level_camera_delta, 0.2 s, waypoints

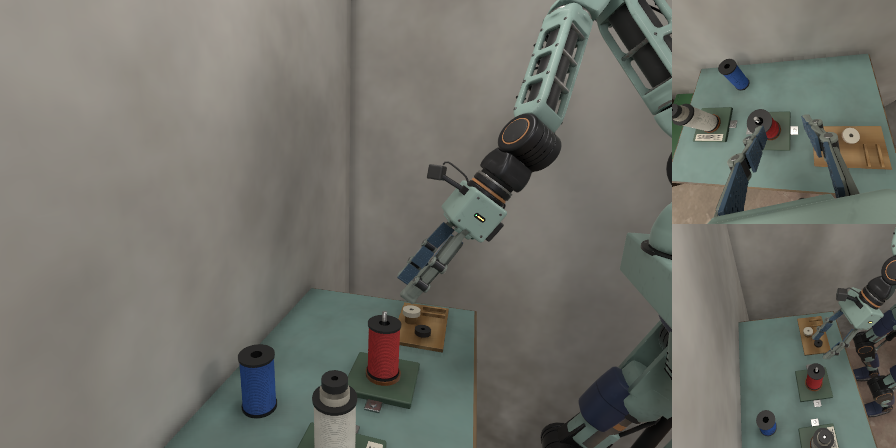R 127 276 633, -58 81 5, 8 0 100, 62. Camera 437, 0 27 96, 100 0 0

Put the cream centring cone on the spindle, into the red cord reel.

R515507550500506498496
